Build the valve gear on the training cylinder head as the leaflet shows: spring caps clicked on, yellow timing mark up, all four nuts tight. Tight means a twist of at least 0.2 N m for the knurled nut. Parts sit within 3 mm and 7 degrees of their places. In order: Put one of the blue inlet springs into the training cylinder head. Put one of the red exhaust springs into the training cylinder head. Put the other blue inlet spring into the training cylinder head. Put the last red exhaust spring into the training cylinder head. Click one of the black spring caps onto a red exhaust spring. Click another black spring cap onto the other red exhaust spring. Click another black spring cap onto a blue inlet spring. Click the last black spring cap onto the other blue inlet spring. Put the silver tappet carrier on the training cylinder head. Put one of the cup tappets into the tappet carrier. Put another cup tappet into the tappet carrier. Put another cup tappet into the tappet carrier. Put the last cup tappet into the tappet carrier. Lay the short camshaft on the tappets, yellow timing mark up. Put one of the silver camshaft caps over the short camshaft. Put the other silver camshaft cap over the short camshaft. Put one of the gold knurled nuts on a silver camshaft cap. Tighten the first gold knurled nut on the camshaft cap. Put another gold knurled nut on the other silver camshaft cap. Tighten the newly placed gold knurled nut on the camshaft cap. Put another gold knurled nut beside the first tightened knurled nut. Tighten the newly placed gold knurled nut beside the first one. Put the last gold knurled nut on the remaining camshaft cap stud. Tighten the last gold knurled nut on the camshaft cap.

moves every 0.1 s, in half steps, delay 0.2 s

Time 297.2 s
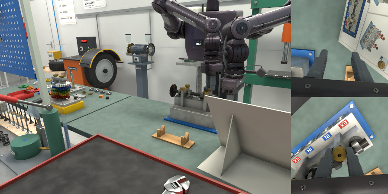C519 R575580503501600500533500406023e524475547 L578583442500600500438500421041e645493466

R497500503500612500500
R497500503500612500500
R497500503500612500500
R497500503500612500500e498516495
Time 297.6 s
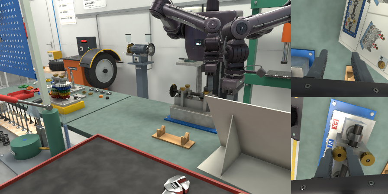C519 R575580503500600500458500409023e520482545 L578583442500600500438500421041e645493466

R497500503502612499500e499506498
R497498503502612499500e500500500
R496498502500612500500e502500499
R496498502500612500500e502498499
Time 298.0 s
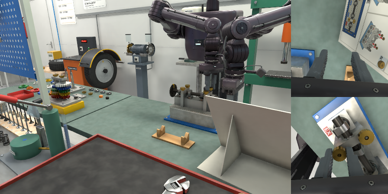C519 R576580503500600500404500472023e518486544 L578583442500600500438500421041e645493466

R496498502500612500500e502500499
R495498502500612500500e500500500
R495498502500612500500e503496501
R495498502500612500500e502500499
